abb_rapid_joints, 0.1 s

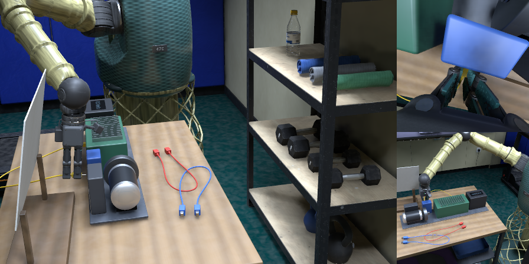R joints 118 40 33 85 -68 -62 -55, 831 -422 867, -1 -13 -99, 99 -10 0, 12. Torso joints 623. Base. Camera 2350 -499 1530, -90 27 -35, 30 95 -3
MoveAbsJ [118.4,40.1,33.2,85.2,-68.3,-61.7,-54.8], vmax, fine, tool0;
g_MoveTo 11.8;
Set_torso [623.2];
Set_base [0.0,0.0,0.0];

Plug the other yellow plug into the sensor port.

MoveAbsJ [117.6,41.7,34.8,85.0,-66.1,-60.5,-56.8], vmax, fine, tool0;
g_MoveTo 6.5;
